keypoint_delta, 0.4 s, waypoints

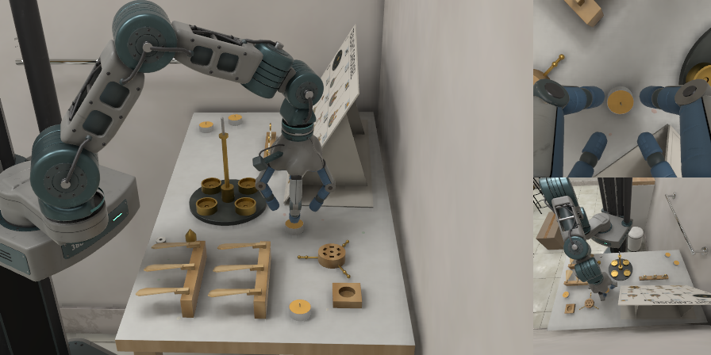R 32 738 1124, -4 100 4, 3 -4 100, 59, tips 0 -39 157, 39 0 158, 0 39 157, -39 0 157. Base. Camera 803, -2 52 86, 100 3 0

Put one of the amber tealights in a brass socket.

R499544500501500508499500493t500504500i497500500m500496501r503500501 B500500500
